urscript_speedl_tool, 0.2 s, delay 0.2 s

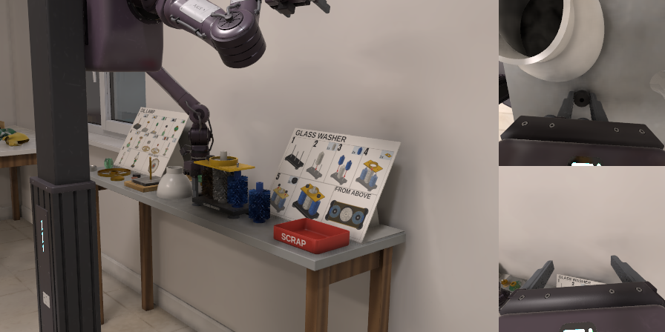R 152 -136 1574, 56 32 76, 81 -5 -58, 110. L -172 465 1964, 0 100 0, 76 0 65, 28. Base. Camera 1221, 0 18 98, 100 -1 0

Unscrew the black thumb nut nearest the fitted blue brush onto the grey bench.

speedl(in_tool([0.000, 0.000, 0.000, 0.00, 0.00, 0.00]), a=5) # right
rq_move(0) # right
speedl(in_tool([-0.002, 0.005, -0.005, 0.00, 0.00, 0.00]), a=5) # left
rq_move(212) # left
set_base([0.000, 0.000, 0.00])
